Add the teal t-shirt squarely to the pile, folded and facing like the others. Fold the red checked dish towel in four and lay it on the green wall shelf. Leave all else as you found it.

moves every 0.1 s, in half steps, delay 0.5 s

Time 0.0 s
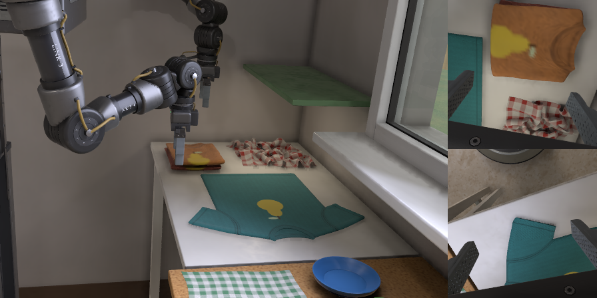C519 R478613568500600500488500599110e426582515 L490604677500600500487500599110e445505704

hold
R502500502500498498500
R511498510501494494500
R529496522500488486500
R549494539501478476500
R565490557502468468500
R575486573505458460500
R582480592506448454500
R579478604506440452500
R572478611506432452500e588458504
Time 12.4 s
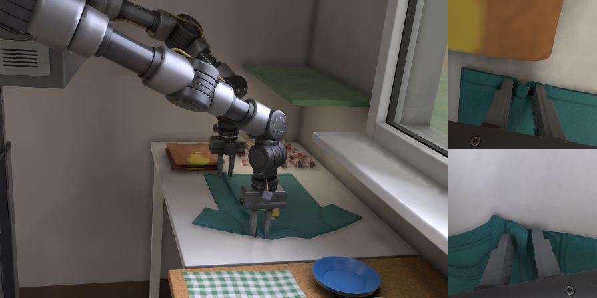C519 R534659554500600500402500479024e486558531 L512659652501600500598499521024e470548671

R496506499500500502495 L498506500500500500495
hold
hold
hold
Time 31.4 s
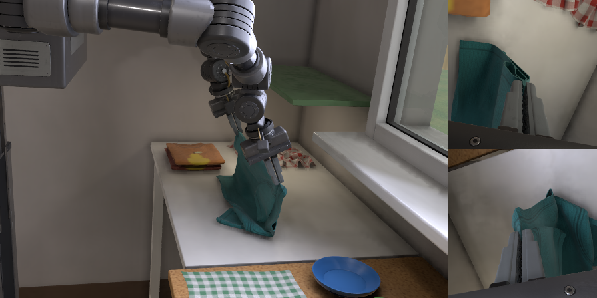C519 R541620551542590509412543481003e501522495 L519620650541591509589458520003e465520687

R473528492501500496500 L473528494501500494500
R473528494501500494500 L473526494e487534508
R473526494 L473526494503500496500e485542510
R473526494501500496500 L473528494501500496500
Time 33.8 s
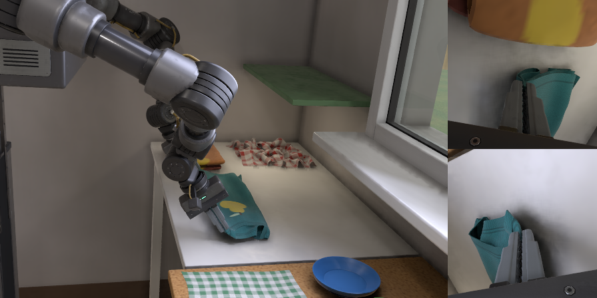C519 R511651544554583512419556482003e494553486 L489651643554583512581444518003e450553693

hold
hold
L500500500
hold
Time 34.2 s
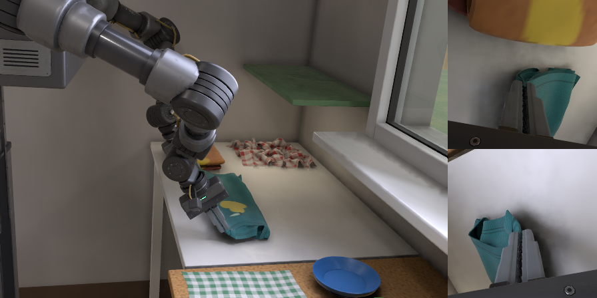C519 R511651544554583512419556482003e494553486 L489651643554583512581444518003e450553693

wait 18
R490506499 L492506497
R480512495 L482510496
R475514495 L476514495
R476512495 L478512495e488516500
R478510495 L478510495e483518504
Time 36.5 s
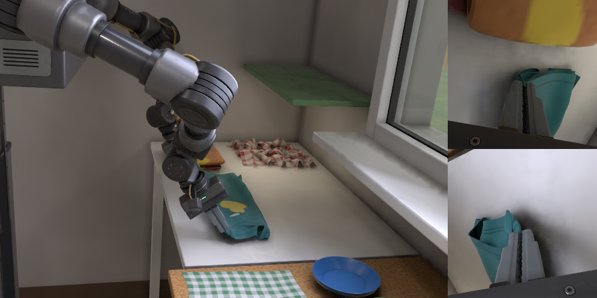C519 R511651544554583512419556482003e494553486 L489651643554583512581444518003e450553693

R478510495e490518486 L478510495e483518504
R476510495e487522480 L480508495e486516502
R481508493e488520482 L480506495e488514502
R488504496e493510489 L488502496e494508501
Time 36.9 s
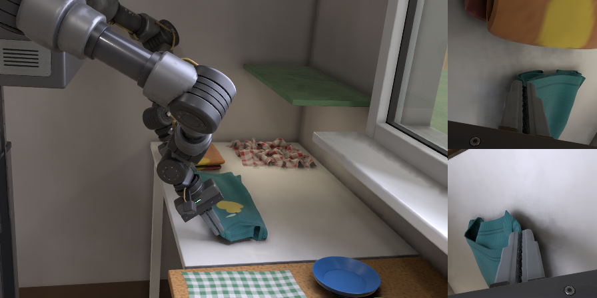C519 R508653544554583512419556482003e493555486 L486653642554583512581444518003e449555692

Le498504500
hold
hold
L500500500
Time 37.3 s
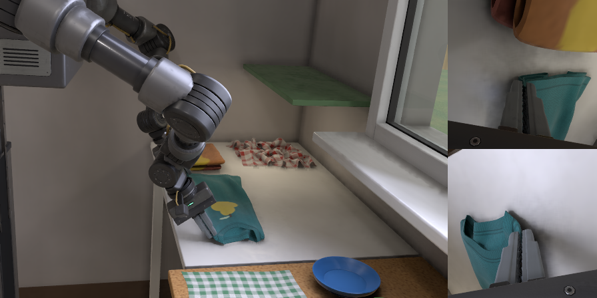C519 R503655543554583512419555482003e491558484 L482655641554583512581445518003e446558693

R496500499
R490502497
R486502496
R484500496
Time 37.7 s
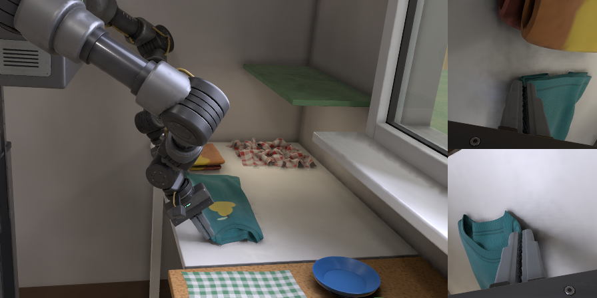C519 R502656542554583512419556482003e490560482 L481656641554583512581444518003e445559693

R484500496
R486500496
R488500496
hold
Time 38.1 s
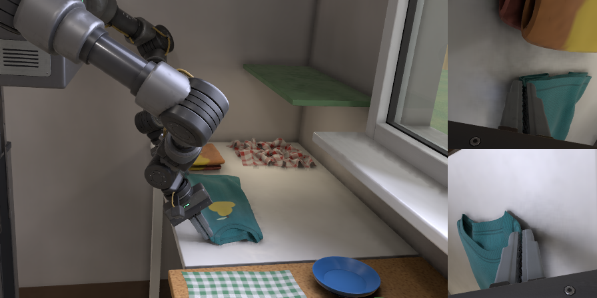C519 R501656542554583512419556482003e490560482 L481656641554583512581444518003e445559693

hold
hold
hold
R500498500500500500515 L500498500502500500515
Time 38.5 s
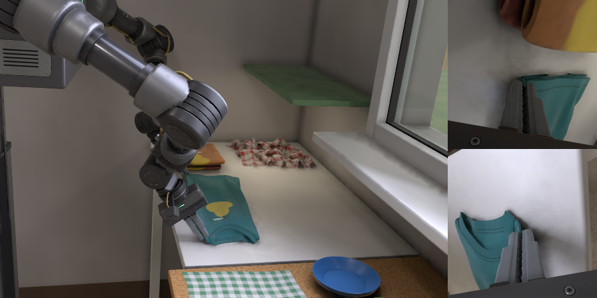C519 R499656541554583512419556482003e490561481 L481656641554583512581444518003e445559693

R500496500 L498496500
R494486499 L494486497
R486476496500500498506 L488476496500500498504
R480462495 L482460496
R478454497502500500518e487514478 L479454493500502500518
R488458500501502506500e484520484 L489458490499504506500
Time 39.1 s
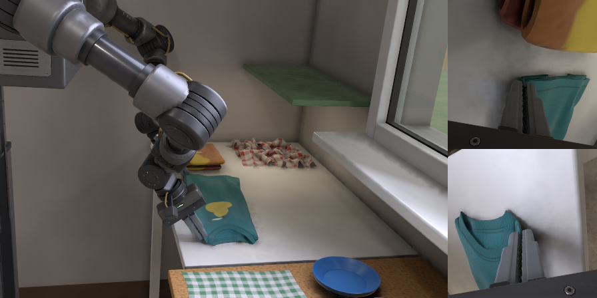C519 R498656541554583512419555482009e489561481 L481656641554583512581444518014e445560693

R500470502501506510500e488518496 L499472496501506510500
R506478503500508514500e495510505 L506476503500506514500
R509474505500510516500e513488522 L508474503502508516500
R509470505502510518500e526462530 L510470501501510520500
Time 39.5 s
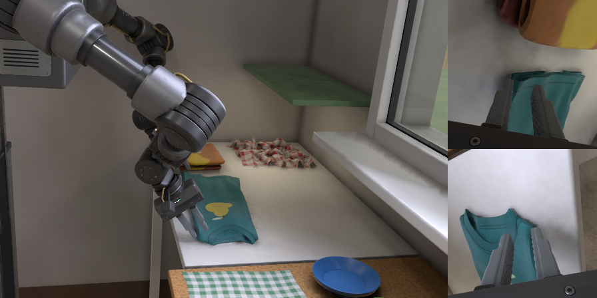C519 R496652541555583512419556482022e488562478 L479651641555583512581444518022e444558695

R509466505501512520500e534444531 L510468499503512521500
R507466505499512520500e535440527 L510468501503510521500
R503476505500508514500e524454517 L506476501502506514500
R500490502e511478508 L502490500501502508500
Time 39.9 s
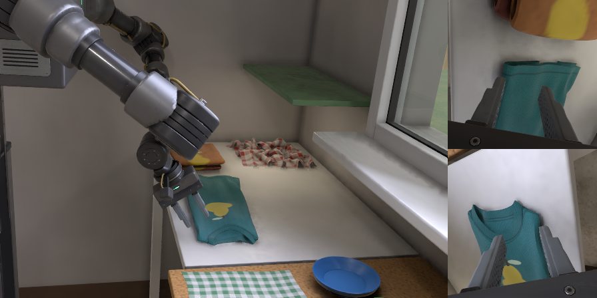C519 R495644541549587511414550486040e487564478 L478643639549586510585450514040e442558697

Re502496502
hold
R500500500
R500500502500504500500 L508500499502504500500
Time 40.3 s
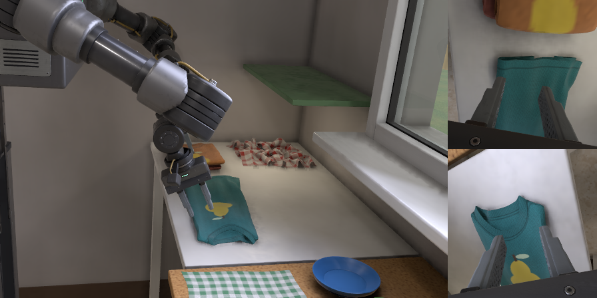C519 R496638542539592509408540492040e492556482 L479638639540591508591460508040e448553694

R499502506502510502500e504494517 L521502497502510502500
R498504512501516504500e510486530 L533504492501516504500
R500504516503520506500e511480538 L540504489503520505500
R499504520503524506500e514476544 L542504488503524506500
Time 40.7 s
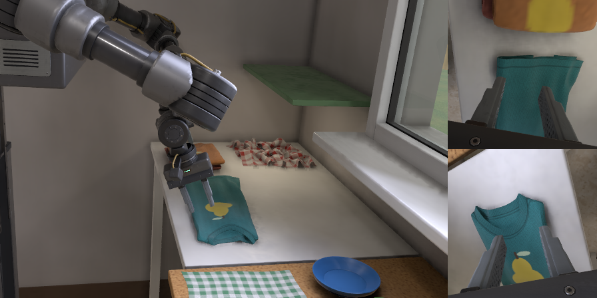C519 R496637542537593508407537494040e493553482 L479636639537593508593463507040e450552693

R497506522503526506500e513476550 L543506484503528506500
R497506524503528506500e511476554 L545506480503530506500
R494506527505530507500e509476554 L546506476503530506500
R496506530505532509500e507476553 L548504474503532506500
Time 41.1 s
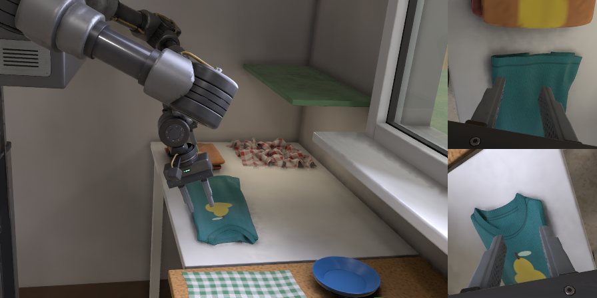C519 R496637543536593507407536500040e494552485 L483637639536593507593464501040e451551693

R496506532505534509500e503486551 L546506474505534509500
R495506536505536509500e500496544 L546506472505536509500
R493506537505536509500e496502544 L545506468505536509500
R493508539505536509500e496498546 L545506466505536509500
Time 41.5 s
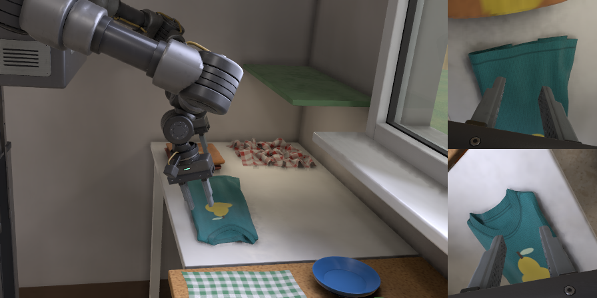C519 R496638548532595503407531517040e497548495 L492638636532595503593469483040e454550690

R493508539505536509500e496494546 L543506465505536509500
R492508541507538509500e495498540 L541508465505536509500
R492506543507538509500e491510535 L537508463505536509500
R492506545505536509500 L538508461505538507500
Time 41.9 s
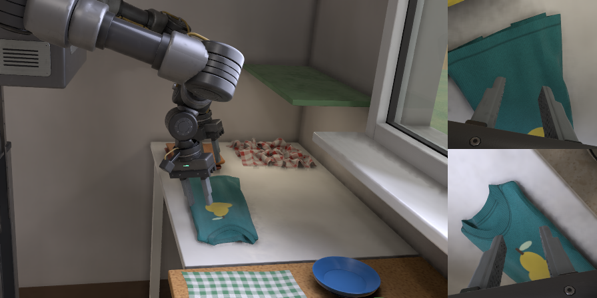C519 R495640555527596499413525542040e497545507 L502640630526597499587476458040e462548682

R492506543505536511500 L536506458505538507500
R492506545505536509500 L532506460505536509500
R492508545505536509500 L530506460507536509500
R492508545505534509500 L528506459505534509500
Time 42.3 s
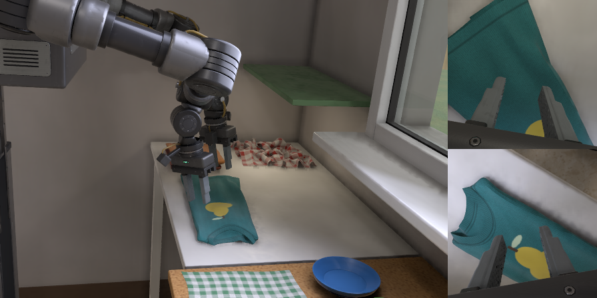C519 R493641562521598497423518562040e497544514 L510641624520598496577482439040e468547674

R492506543505532509500 L524506459505532507500
R492506541505532507500 L521506461505530507500
R492506541505530507500 L518506460505530507500
R493506539505528507500 L515504462503528506500
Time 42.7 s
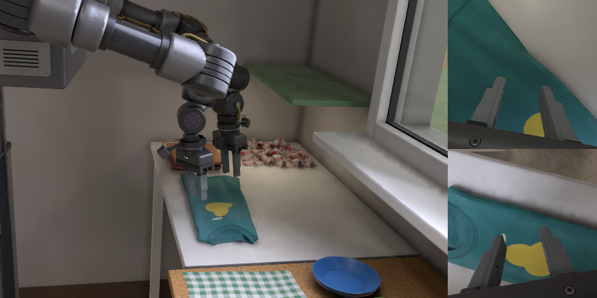C519 R492643572512599496443511582040e493549523 L518643615512599496557490418040e476546658

R493504539505526507500 L511504463503526506500
R493504537503524505500 L509504467503524505500
R493504533503520505500 L504504468503520505500
R495502525504514503500 L503502474503516505500
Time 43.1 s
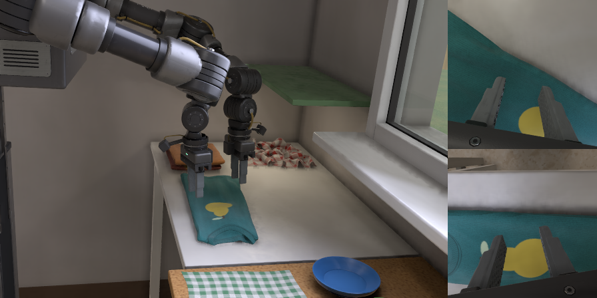C519 R490644581506600497463505593040e490552529 L522644607506600497538495407040e480545644

R496500512502508502500 L502502486502508502500
R500500502
R500500500500500500500
hold
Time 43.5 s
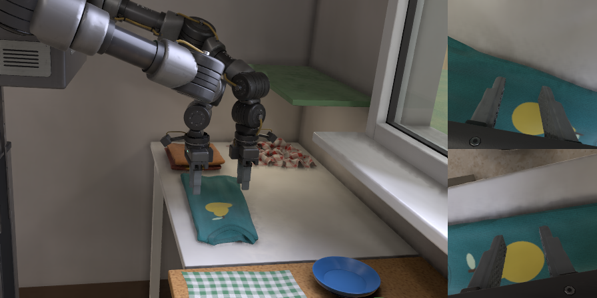C519 R489645588501600499480501598040e487554534 L524645599501600499520499402040e482545631

hold
hold
Le494518503
Le490530503
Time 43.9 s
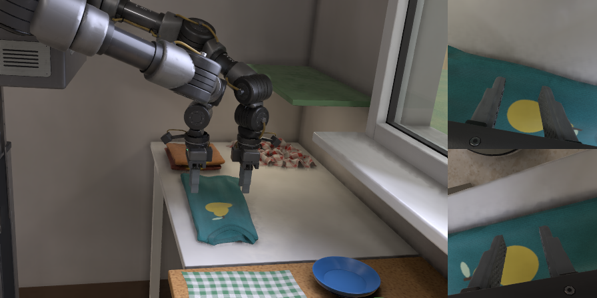C519 R488646591499600500485500599040e486554535 L525646597499600500515500401040e482546627

Le485536504
Le488532502
Le488530502
Le488528498
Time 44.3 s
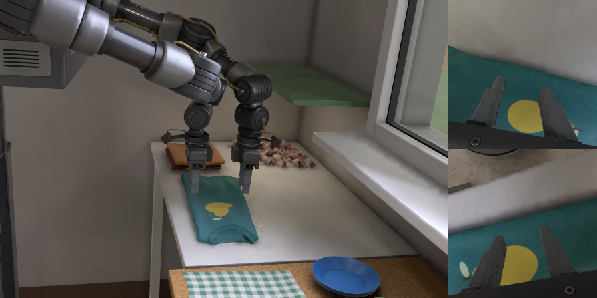C519 R488645591500600500485500599040e486554535 L525646597500600500516500401040e481547627

Le488526498
Le488524498
Le488526500
Le488524498
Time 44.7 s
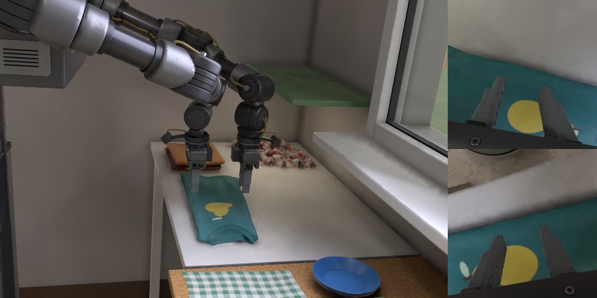C519 R488646591500600500484500599040e486554535 L525646597500600500516500401040e479553628

Le486526500
Le484528500
L500500500e484530500
Le484528500
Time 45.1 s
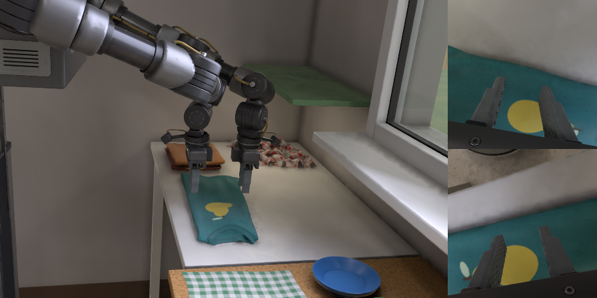C519 R488645591500600500484500599040e486554535 L525646597499600500516500401040e477558628

Le484528498
R500508498 L502508500
R500520498 L502522498
R501532496e491512505 L505532497500500498500
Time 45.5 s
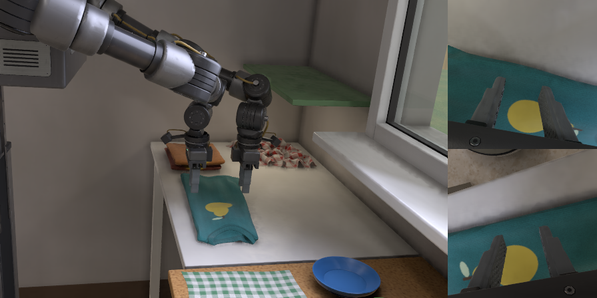C519 R488645591500600500485500599040e486554535 L525646597499600500515500401040e474564627

R501536496e491512505 L505536497e491512491
R501536496 L505536497
R500536498 L503536496
R500530498 L504528499
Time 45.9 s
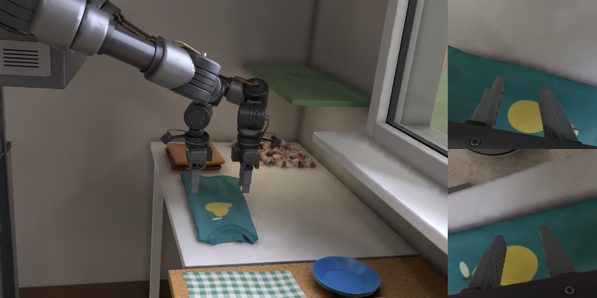C519 R488646591500600500484500599040e486555535 L525647597499600500516500401040e472567627

R500520500 L502520498
R500512500e492516499 L502514498
R500512500e490520497 L500512500
R500510498 L500510502
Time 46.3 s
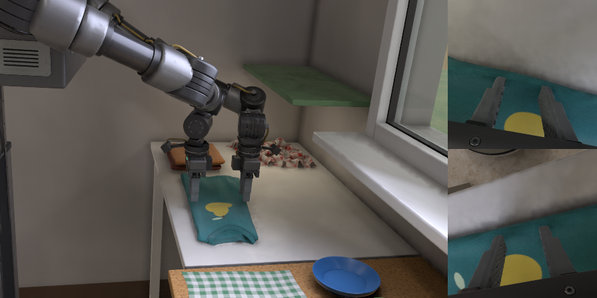C519 R489653590500600500484500599040e485557536 L525653596499600500516500401040e471569625

hold
hold
hold
hold
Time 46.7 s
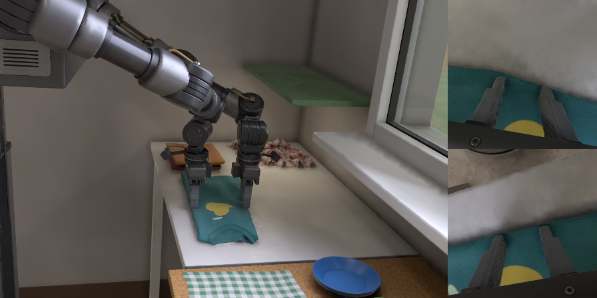C519 R489657590500600500484500599040e483560537 L526657596500600500516500401040e471568622

R500504500500500500494 L500504502500500500494
hold
R500506500500500500494 L500506502500500500494
L500506500
hold
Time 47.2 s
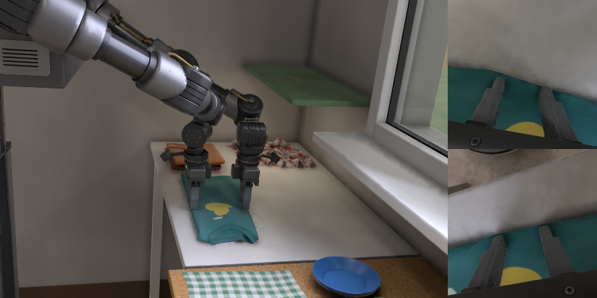C519 R489658590500600500484500599040e482562536 L526658596500600500516500401040e471569622

hold
hold
R500506498500500500493 L500506502500500500493
hold
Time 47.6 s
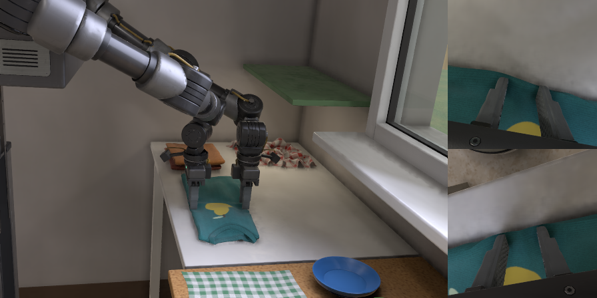C519 R489658590500600500484500599035e482562536 L526658596500600500515500401035e471569622

hold
hold
R500506500500500502494 L500506502500500500494
hold
hold
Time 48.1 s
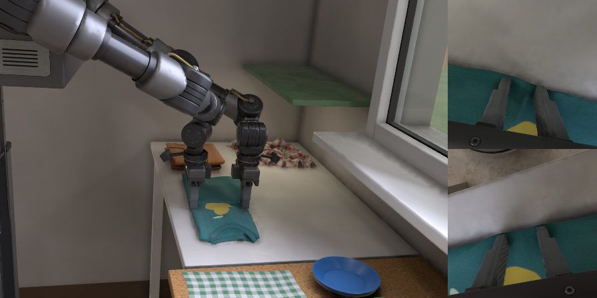C519 R489658590501600500484500599035e482562536 L526658596500600500515500401028e471569622

hold
R500506500500500500493 L500506500500500502494
hold
R500506498 L500506500500500500500
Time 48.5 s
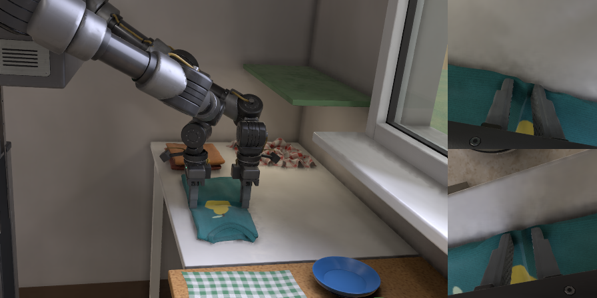C519 R489658590501600500484500599023e482562536 L526658596500600500515500401022e471569622

hold
hold
hold
R500506498498500502494 L500506500500500500493
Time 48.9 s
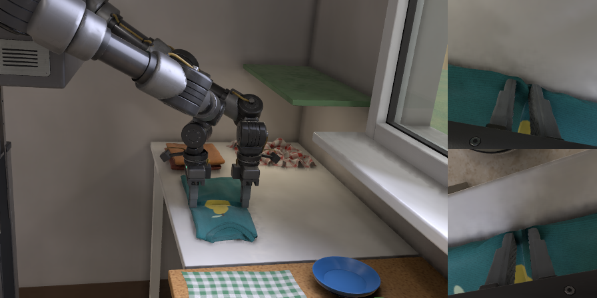C519 R489658590501600500484500599016e482562536 L526658596499600500515500401017e471568621

hold
hold
hold
R500506500500502500495 L500506500500500500495
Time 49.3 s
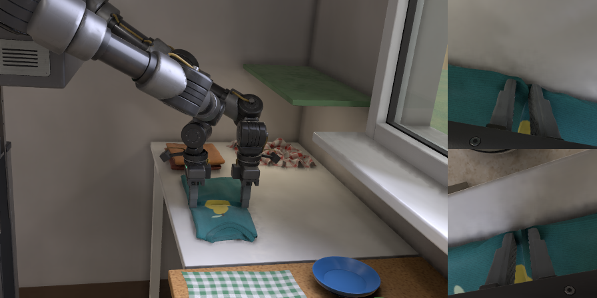C519 R489658590501600501484500599016e482562536 L526658596500600500515500401017e471568622

R500506500500502500495 L500506500500500500495
hold
hold
hold
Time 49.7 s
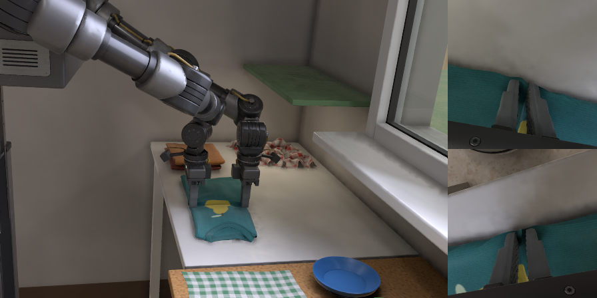C519 R489658590500600500484500599011e482562536 L526658596500600500515500401011e471568622

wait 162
Le503494496
Le509484491
L498506500e512480485
Le511480481
R502494498 L500494500
R500474498 L498474500
